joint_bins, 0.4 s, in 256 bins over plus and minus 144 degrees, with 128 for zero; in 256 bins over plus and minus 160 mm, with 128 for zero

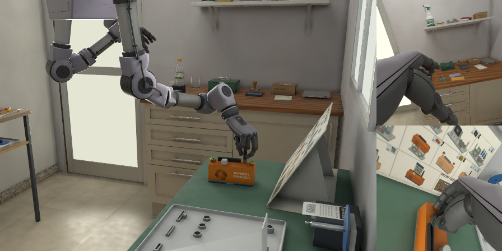R joints 1 -2 74 -40 -72 88, 416 -357 106, -1 0 -100, 22 -97 -1, 17, tips 15 31 124, 22 63 125, 5 63 125, -11 40 66, -27 38 59. L joints -14 9 140 -18 -62 56, 438 333 452, 62 -12 -77, -64 -65 -41, 96, tips 15 13 123, 26 -106 124, 5 -107 125, -16 -106 122, -40 -102 103. Torso joints 711. Base. Camera -487 -1280 550, 56 79 -26, 81 -58 -1

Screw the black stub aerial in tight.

120 135 139 150 148 84 46 128 128 128 128 128 128 128 128 128 128 128 128 128 128 128 128 128 128 128 128 128 255 128 128 128 128 128 128 128 128 128 128 128 128 128 128 128 128 128 128 128
